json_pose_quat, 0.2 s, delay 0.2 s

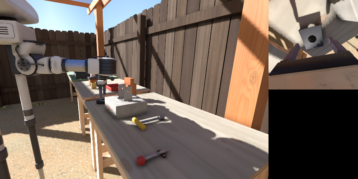R 585 274 67, -2 0 -100, -32 -95 1, 98. Base. Camera 518 -798 358, 28 93 -23, 96 -29 1
{"arm": {"position": [0.585, 0.274, 0.067], "rotation": [0.003, 0.987, -0.160, -0.007], "gripper": 0.098}, "base": [0.000, 0.000, 0.000]}

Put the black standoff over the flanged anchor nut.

{"arm": {"position": [0.586, 0.277, 0.037], "rotation": [0.003, 0.987, -0.160, -0.003]}}
